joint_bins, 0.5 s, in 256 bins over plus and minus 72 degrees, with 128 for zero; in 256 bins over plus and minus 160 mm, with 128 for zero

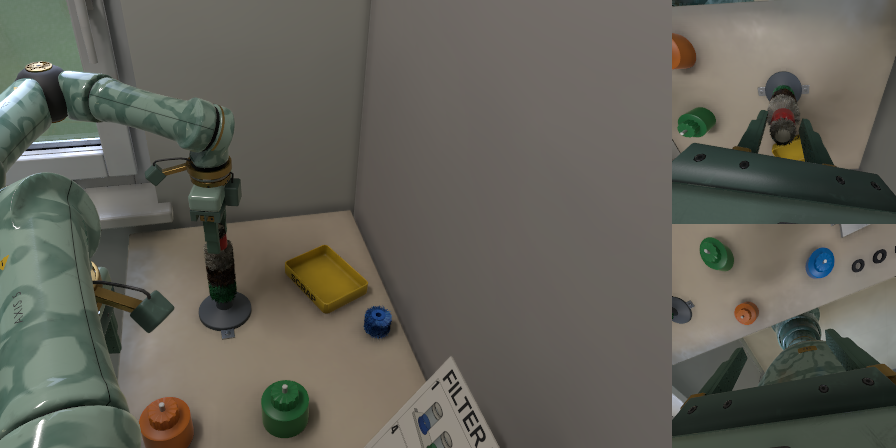R joints 113 3 -80 113 -109 114 -105, 281 47 301, 0 0 -100, 0 -100 0, 110. L joints 82 90 -75 120 125 -109 -122, 358 438 185, 0 0 -100, 11 99 0, 45. Torso joints 334. Base. Camera 478 -309 786, 9 79 -61, 100 -8 5

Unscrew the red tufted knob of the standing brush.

128 128 128 128 128 128 128 255 126 128 130 128 128 128 97 104 128 128 128 128
